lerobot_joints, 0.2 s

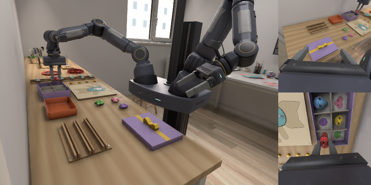R joints 49 47 51 73 124 -76 -76, 525 -427 860, 0 0 -100, 99 -16 0, 25. L joints 9 -3 -38 129 51 56 50, 349 293 955, 58 -58 -57, -70 -71 0, 110. Torso joints 450. Base. Camera 869 554 1115, -70 -64 -32, -69 72 7
{"right_j1.pos": 49.3, "right_j2.pos": 46.6, "right_j3.pos": 50.6, "right_j4.pos": 73.5, "right_j5.pos": 124.0, "right_j6.pos": -76.5, "right_j7.pos": -75.5, "right_grip.pos": 23, "left_j1.pos": 9.4, "left_j2.pos": -2.9, "left_j3.pos": -38.2, "left_j4.pos": 128.6, "left_j5.pos": 50.7, "left_j6.pos": 56.0, "left_j7.pos": 49.9, "left_grip.pos": 100, "t1.pos": 450.4, "forward.pos": 0.0, "left.pos": 0.0, "turn_left.pos": 0.0}

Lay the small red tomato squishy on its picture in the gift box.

{"right_j1.pos": 49.5, "right_j2.pos": 48.2, "right_j3.pos": 49.8, "right_j4.pos": 74.2, "right_j5.pos": 122.9, "right_j6.pos": -74.6, "right_j7.pos": -75.3, "right_grip.pos": 23, "left_j1.pos": 9.4, "left_j2.pos": -2.9, "left_j3.pos": -38.1, "left_j4.pos": 128.6, "left_j5.pos": 50.7, "left_j6.pos": 56.0, "left_j7.pos": 49.9, "left_grip.pos": 100, "t1.pos": 450.4, "forward.pos": 0.0, "left.pos": 0.0, "turn_left.pos": 0.0}
